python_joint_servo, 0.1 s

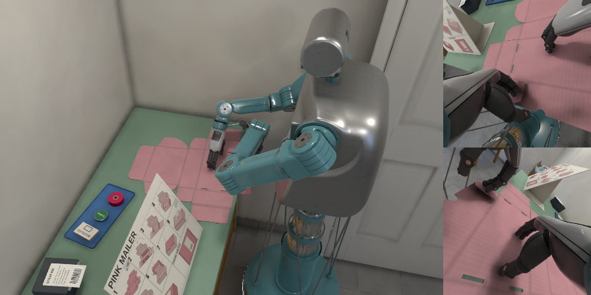R joints 26 21 -34 79 64 -70 -67, 420 -122 837, 1 1 -100, 8 100 1, 78, tips 16 -1 124, 21 92 126, 5 92 125. L joints 52 -1 -97 93 43 -102 158, 269 -59 871, -18 -33 -93, -46 -81 37, 45, tips 15 -17 125, 21 -76 125, 4 -76 126. Torso joints 422. Base. Camera 39 1079 2085, 21 -70 -68, -95 -30 1
right.servo_j([0.447, 0.375, -0.587, 1.371, 1.111, -1.219, -1.164])
right.gripper.move(0.078)
right.move_thumb(0.016, -0.001, 0.124)
right.move_index(0.021, 0.092, 0.126)
right.move_middle(0.005, 0.092, 0.125)
left.servo_j([0.901, -0.021, -1.691, 1.628, 0.746, -1.776, 2.757])
left.gripper.move(0.045)
left.move_thumb(0.015, -0.017, 0.125)
left.move_index(0.021, -0.076, 0.125)
left.move_middle(0.004, -0.076, 0.126)
torso.move(0.422)
base.move(0.000, 0.000, 0.000)

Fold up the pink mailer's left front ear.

right.servo_j([0.446, 0.365, -0.595, 1.332, 1.099, -1.203, -1.181])
right.move_thumb(0.015, 0.000, 0.124)
right.move_index(0.021, 0.094, 0.126)
right.move_middle(0.004, 0.093, 0.125)
left.servo_j([0.873, -0.031, -1.686, 1.581, 0.712, -1.754, 2.720])
left.move_thumb(0.015, -0.016, 0.125)
left.move_index(0.021, -0.077, 0.125)
left.move_middle(0.004, -0.077, 0.126)
